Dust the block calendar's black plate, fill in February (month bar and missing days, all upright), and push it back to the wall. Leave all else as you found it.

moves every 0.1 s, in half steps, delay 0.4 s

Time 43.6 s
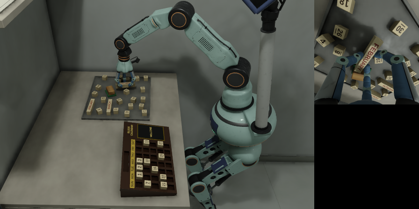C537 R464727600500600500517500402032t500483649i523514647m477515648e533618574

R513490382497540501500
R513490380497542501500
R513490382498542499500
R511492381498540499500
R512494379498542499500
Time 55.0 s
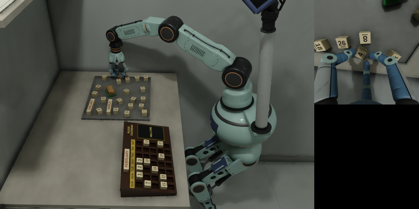C537 R449732629500600500406500534032t500463647i514508648m484509649e523642591

Rm504498499
Rt500504501m503498499
Rt500502501
Rt500502501
Rt500504501
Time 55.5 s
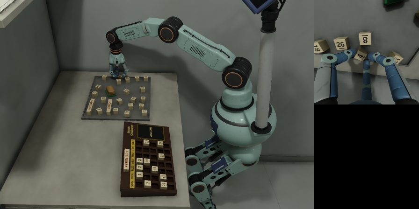C537 R449733629500600500406500534025t500463647i510505647m489506648e523643591

Rt500504500
Rt500505500
Rt500506499
Ri499499500m501499499
hold
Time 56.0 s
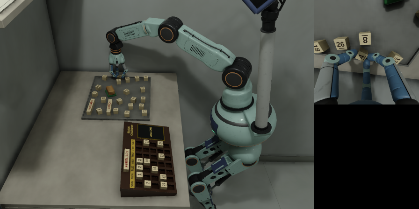C537 R449733629500600500406500534020t500467648i509505647m491505647e523643591

Ri498497499m500497499
Ri498496499m500496499
Ri498495498m500495499
hold
R500498500
R500482500
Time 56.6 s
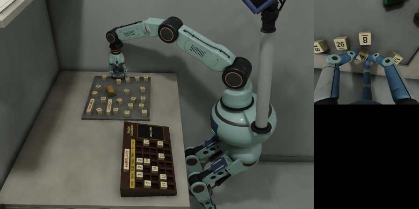C537 R449733629500600500406500534019t500469648i508506647m491506647e523643591

R501464498
R505460487500492500500
R510466472498482499500
R513474449498470499500
R518482428499456502500
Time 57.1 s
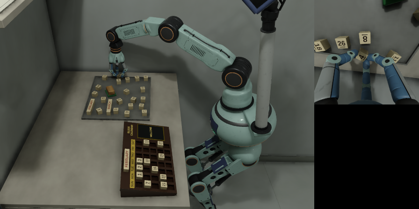C537 R449730629500600500406500534018t500468649i508505646m490504647e523642591

R525490407499442502500
R530492392498432499500
R532492386498430499500
R532494386500430500500
R532494386500430500500
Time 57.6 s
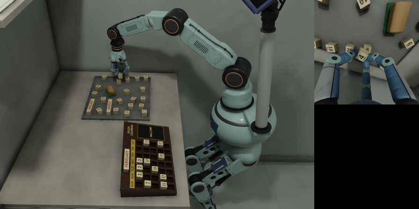C537 R453723616499600500400499506018t500468649i508505646m490504647e527630584

R532494386498428499500
R532494386497428501500
R530496388499430502500
R531496386499428502500
R531496386497428501500
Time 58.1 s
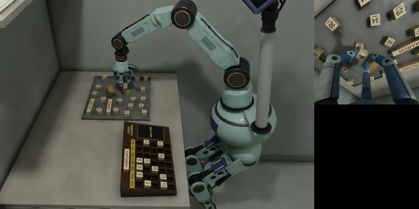C537 R462721584499600499418498442018t500468649i508505646m490504647e535615568

R532494386497428501500
R532496386499430502500
R532496386499430502500
R531496386499430502500
R530498388499430502500
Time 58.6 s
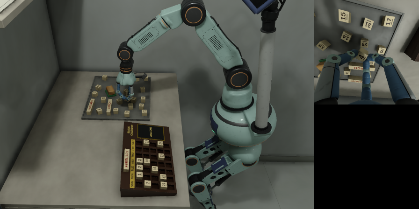C537 R471720553498600497474497403018t500468649i508505646m490504647e542607556

R530498388499430504500
R532498386499428504500
R532498388499430504500
R532498386499430504500
R532498386501428504500
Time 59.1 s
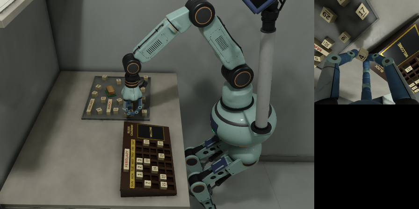C537 R480719521498600496541497409018t500468649i508505646m490504647e547604545

R531498386501428504500
R530500388499430504500
R527500402499440504500
R524500417499450502500
R518500441499464502500
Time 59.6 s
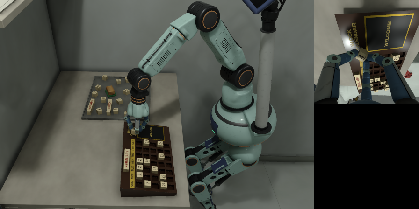C537 R489718490497600495590501456018t500468649i508505646m490504647e550605534

R510502465499478502500
R503502484
R499500496498498499500
hold
R499500502
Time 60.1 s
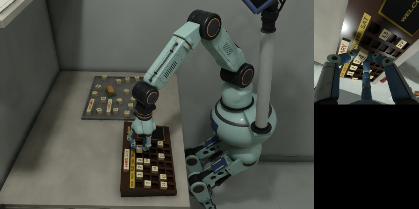C537 R495718467497600494600503502018t500468649i508505646m490504647e550609523

R500502500500498500500
R499510502499494502500
R499516504497492503500
R499518504
R499514502
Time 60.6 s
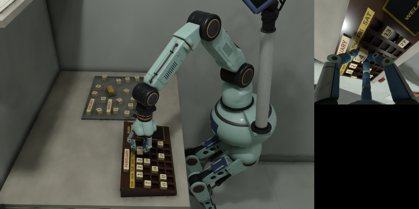C537 R495718466497600493600503505018t500468649i508505646m490504647e549609522

R498510499
R498508499
R495504502
R494502504502500501500
R499504502506500508500
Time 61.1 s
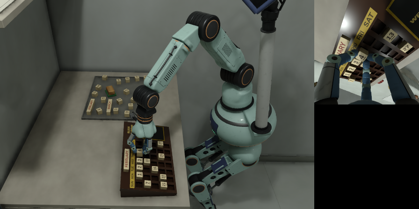C537 R495722467496600492599504509018t500468649i508505646m490504647e549610522

R503508497509502516500
R506510496509502518500
R505510498505502516500
R503508499502500511500
R501506498
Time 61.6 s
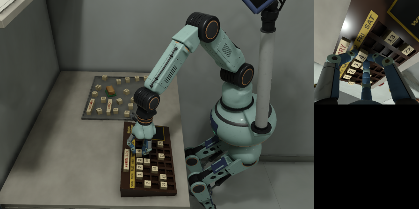C537 R494723467492600495599508509018t500468649i507505646m491504647e548610521

hold
hold
hold
Rt500497499i502501500m498501500
hold
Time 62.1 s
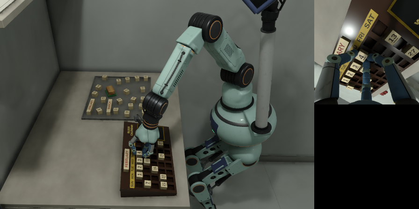C537 R495726466482598498598518509018t500468649i507505646m491504647e551610519

hold
Rt500496500i502501500m498501500
Rt500495500i502501500m498501500
Rt500495500i502501500
Rt500498499i503501500m499501500
Rt500501499m499501500
Rm499501500
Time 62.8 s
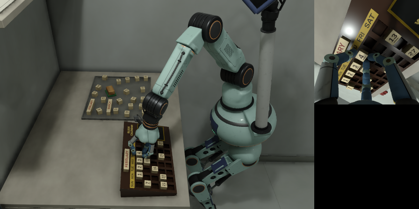C537 R495726466482598498598518509023t500465648i509506646m489505647e551610519

hold
Rt500501500m500501500
hold
R502498501
R502484501
R504472501500502500500
R499470510498508499500
R489476520497518497500
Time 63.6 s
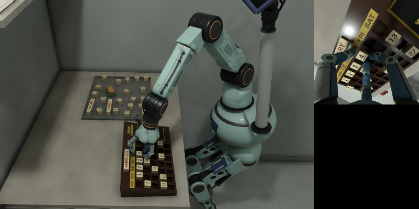C537 R495726466482598498598518509029t500462647i513507646m487507647e551610519

R471484535495534496500
R457492551493548496500
R446496566489564494500
R438500576489574494500
R436504577491576495500
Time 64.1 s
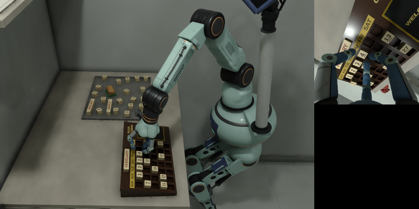C537 R494720468483599498599517502029t500462647i513507646m487508647e552607522

R433506579491578495500
R435504579491578495500
R434504581491578495500
R435506579493576496500
R435506579494578494500
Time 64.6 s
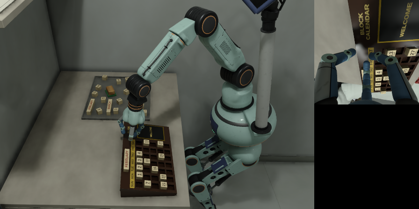C537 R479719486487599499582510443029t500462647i513507646m487508647e547608529

R433508579496578494500
R434508577496576494500
R436508577495576496500
R435508579497578497500
R435510579499578496500
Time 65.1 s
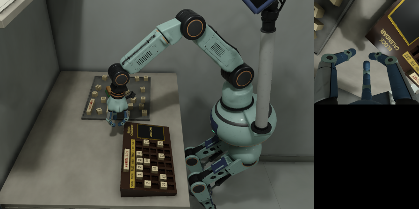C537 R461720509492600499521500402029t500462647i513507646m487508647e537614537

R438510576499576496500
R443510567499568496500
R453508558499556497500
R467508542500540500500
R479506525500526500500
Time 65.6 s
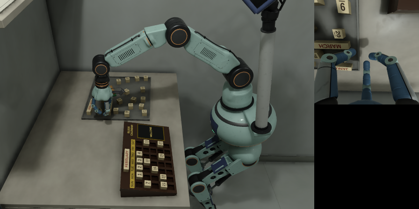C537 R443723530497600500449498414029t500462647i513507646m487508647e524627544

R490504509500512500500
hold
R500500500
hold
R500502500
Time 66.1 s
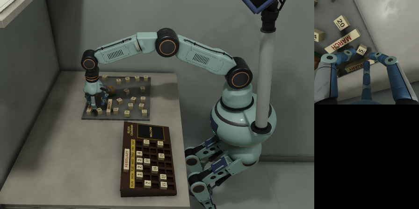C537 R432725544500600500415500447029t500462647i513507646m487508647e516641550

R504514501
R506526502
R504528501
R502526501
R500520500
R500514500
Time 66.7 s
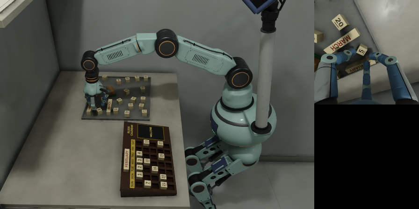C537 R432727545500600500415500448029t500462647i513507646m487508647e516642551

hold
hold
hold
Rt500502501i498499500m502499500
hold
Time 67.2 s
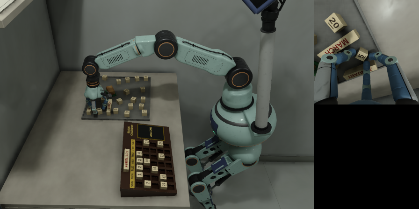C537 R432733545500600500415500448029t500462647i513507646m487508647e515643551

Rt500502501i498499500
Rt500504500i498499500m502499500
Rt500504500i498499500m502499500
Rt500504500i498499500m502499500
Rt500504500m502499500
Rt500504500i498499500
Rt500505500i498498500m502498499
Rt500505499m503497499
Rt500507499i499497500m502496499
Rt500508498i499496499
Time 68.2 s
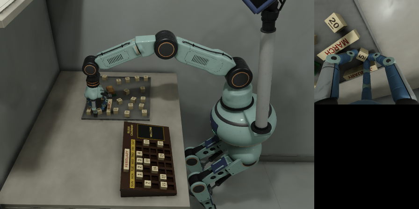C537 R432733545500600500415500448019t500469649i509506647m491506647e515643551

R500498500t500508497i499495498m502495498
R500480500t500509497
R501460498500498500500
R507454492500492500500
R514460484500482500500
R527470469500466500500
R541478455500450500500
R554484442500438500500
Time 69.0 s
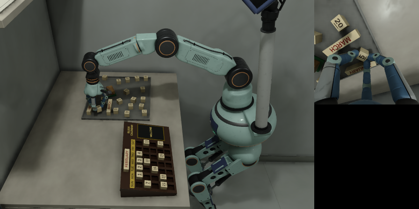C537 R433727544500600500415500447018t500470648i509506647m491506647e516641551

R561486434498428499500
R562488430497424501500
R562490430497422501500
R564492431499422502500
R564494431499424502500
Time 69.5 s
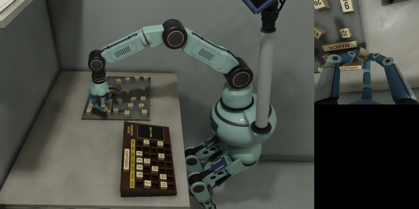C537 R443720533500600499446499416018t500470648i509506647m491506647e523629546

R564494431499424502500
R562494430499424502500
R562496428499422502500
R562498428499422502500
R562498430499422504500
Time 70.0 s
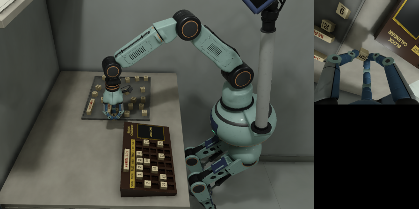C537 R461718513498600497517497402018t500470648i509506647m491506647e535616540

R561498432499424504500
R564500431499424504500
R561502432499426504500
R554504440499434504500
R547504450499444504500
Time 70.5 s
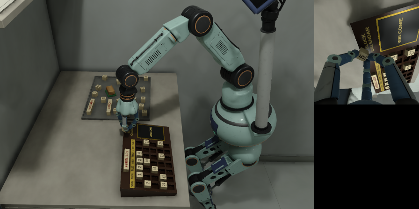C537 R478717494498600495580499440018t500470648i509506647m491506647e544609534

R531504464499460502500
R520506477500476500500
R508506490498488499500
hold
hold
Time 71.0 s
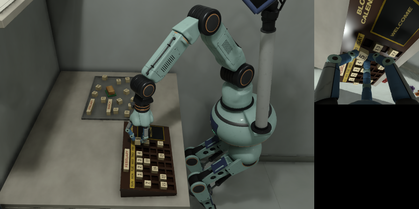C537 R493717478497600493600502497018t500470648i509506647m491506647e550606528

hold
R499506497499502502500
R497514497499502504500
R496518499
R497516501
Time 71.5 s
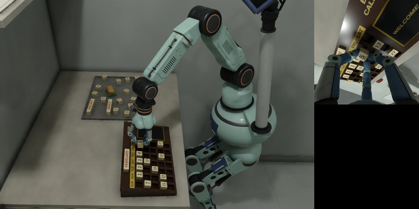C537 R495718476498600492600502506018t500470648i509506647m491506647e550606527

R497512501
R497506501
R497502503
R495502502501500503500
R497504501506502508500
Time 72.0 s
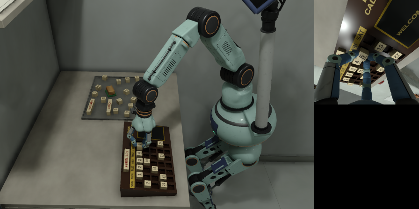C537 R494722475497600492600504505018t500470648i509506647m491506647e549607526

R503508497509502516500
R506510496509502518500
R505510498505502516500
R503508499502500511500
R501506498
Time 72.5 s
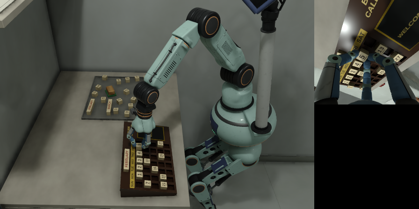C537 R493723476492600495600508504018t500470648i509506647m492506647e549608526

hold
hold
hold
Rt500497499i502501500m498501500
Rt500498499
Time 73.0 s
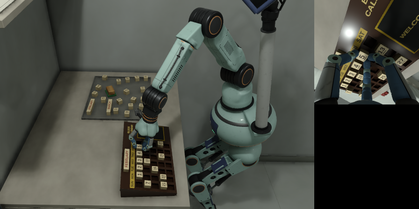C537 R494725475482598498598518504018t500470648i509506647m492506647e551607524

Rt500498499
Rt500497499i502501500m498501500
Rt500495500i502501500m497501500
Rt500494501m498501500
Rt500495500
Rt500498500i501500500m499500500
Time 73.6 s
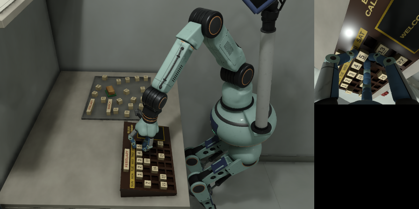C537 R494725475482598498598518504022t500468647i510507647m490507647e551607524

Rt500500499i501500500
hold
Rt500501500i501500500
Rt500501500m499500500
R502498501
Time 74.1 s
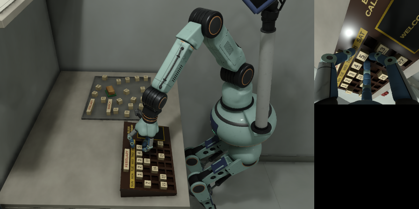C537 R494725475482598498598518504030t500462647i513508647m487508647e551607524

R502486501
R504472501
R499470510500502500500
R492474525499504497500
R478484545499506497500
R465492564499508497500
R455498584499510496500
R448502596499510496500
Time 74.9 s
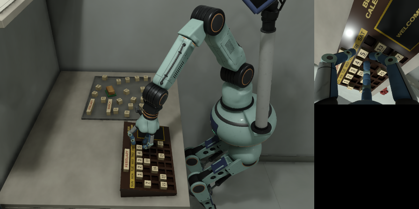C537 R494721476482598498598518504030t500462647i513508647m487508647e553605526

R446502602499512496500
R446502604499514496500
R444504601499512496500
R444504601501512496500
R444504601501512498500
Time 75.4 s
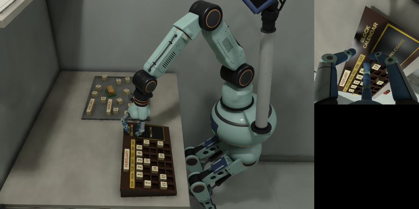C537 R484719495485599498599514496030t500462647i513508647m487508647e551603534

R446504602501512498500
R446506602501514496500
R446506602501514496500
R445506600499512496500
R447506600499512496500
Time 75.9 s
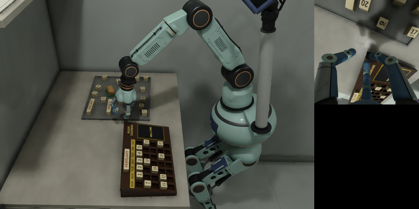C537 R469719523489599498598510484030t500462647i513508647m487508647e544606544

R446508602501512496500
R447508600501512496500
R444508601501512498500
R444508601501512498500
R446508602501512496500
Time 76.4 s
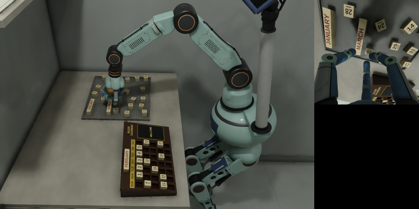C537 R454721552494600499596506472030t500462647i513508647m487508647e534615554

R447508598501512496500
R451508587501512498500
R458508572503510499500
R472506550503506499500
R483504530
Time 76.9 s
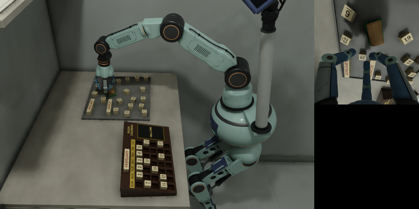C537 R439723580498600499592502461030t500462647i513508647m487508647e522632567

R491502514
hold
R498500499500502500500
hold
R500500500
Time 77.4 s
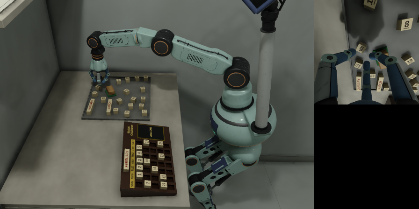C537 R430725597500600500589500454030t500462647i513508647m487508647e514654577

hold
R500502500
R500512500
R502522501
R502526501
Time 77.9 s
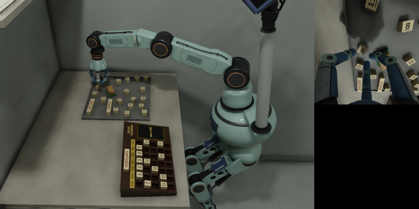C537 R429726598500600500589500454030t500462647i513508647m487508647e513656577

R500526500
R500522500
R500514500
hold
R500502500
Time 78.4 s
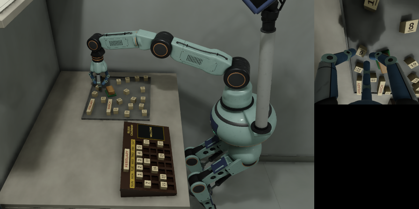C537 R430729598500600500589500454030t500462647i513508647m487508647e513656577

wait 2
Rt500504500i498499500m502499500
Rt500502501
Rt500502501
Rt500503501i498499500m502499500
Rt500504500i498499500m502499500
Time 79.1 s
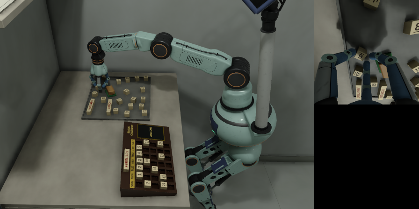C537 R430733598500600500589500454030t500462647i513508647m487508647e513657577

Rt500504500i498498500m502498500
Rt500505500i498498500m502498500
Ri498498499m502498499
Rt500505500i497497499m503497499
Rt500506499i496497498m504497498
Rt500508498i496496498m504496498
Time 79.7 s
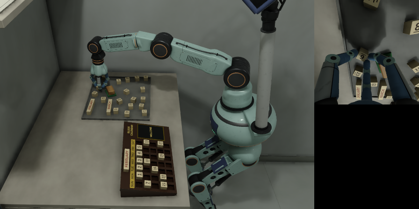C537 R430733598500600500589500454021t500468648i510506647m490506647e513657577

Ri497496498m503496498
R500498500t500509497i498496498m502495498
R500482500i499495498m501495498
R501464498
R506460489499502502500
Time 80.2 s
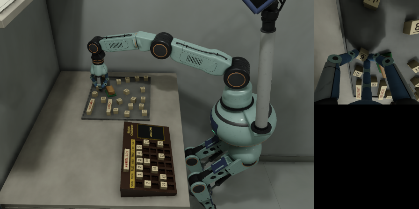C537 R430733598500600500589500454018t500470649i508506647m492506647e513657577

R515464475499506502500
R527472452500512500500
R536480432498518499500
R544486414498522499500
R553490400498526499500
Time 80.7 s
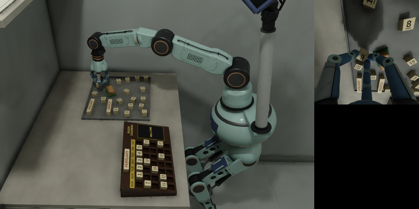C537 R430726596499600500588500453018t500470648i508506647m492506647e514653576

R558492393498528499500
R558492393496528499500
R555492394496526499500
R556494392496526499500
R557494395496526499500
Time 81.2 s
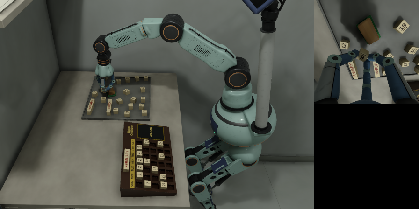C537 R442721574499600499577500436018t500470648i508506647m492506647e523630565

R556494397496526499500
R554494396496528499500
R555496394496528499500
R558496393496528499500
R555496394496526499500
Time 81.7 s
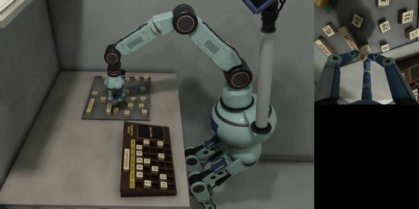C537 R458719544498600497558499419018t500470648i508506647m492506647e534615553

R555496394496526499500
R555498394497528497500
R555498394496528499500
R554498396496526499500
R550498409496524499500
